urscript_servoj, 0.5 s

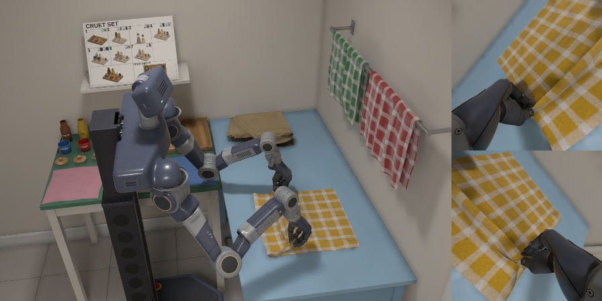R joints 31 42 -53 87 30 -94 16, 512 -162 825, -31 -6 -95, 93 18 -32, 0, tips 14 42 124, 21 53 126, 4 53 125, -13 47 122, -28 48 110. L joints 12 36 -27 85 15 -98 6, 523 145 825, -31 6 -95, -93 18 32, 0, tips 16 -38 125, 22 -50 126, 6 -48 124, -13 -47 122, -28 -49 109. Torso joints 542. Base. Camera 152 -1386 2117, 8 82 -57, 99 -13 -4
servoj([0.5410, 0.7348, -0.9216, 1.5269, 0.5187, -1.6424, 0.2747]) # right
rq_move(255) # right
set_thumb([0.014, 0.042, 0.124]) # right
set_index([0.021, 0.053, 0.126]) # right
set_middle([0.004, 0.053, 0.125]) # right
set_ring([-0.013, 0.047, 0.122]) # right
set_little([-0.028, 0.048, 0.110]) # right
servoj([0.2136, 0.6225, -0.4636, 1.4767, 0.2597, -1.7055, 0.1029]) # left
rq_move(255) # left
set_thumb([0.016, -0.038, 0.125]) # left
set_index([0.022, -0.050, 0.126]) # left
set_middle([0.006, -0.048, 0.124]) # left
set_ring([-0.013, -0.047, 0.122]) # left
set_little([-0.028, -0.049, 0.109]) # left
set_torso([0.542])
set_base([0.000, 0.000, 0.0000])

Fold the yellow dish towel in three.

servoj([0.5287, 0.7435, -0.9421, 1.4450, 0.5244, -1.5891, 0.2818]) # right
set_thumb([0.020, 0.080, 0.102]) # right
set_index([0.018, 0.029, 0.115]) # right
set_middle([0.005, 0.042, 0.120]) # right
set_ring([-0.013, 0.048, 0.122]) # right
servoj([0.1993, 0.6344, -0.4626, 1.3855, 0.2576, -1.6583, 0.1097]) # left
set_thumb([0.020, -0.076, 0.104]) # left
set_index([0.019, -0.028, 0.115]) # left
set_middle([0.005, -0.040, 0.120]) # left
set_ring([-0.013, -0.048, 0.122]) # left
set_base([0.000, 0.000, -0.0001])
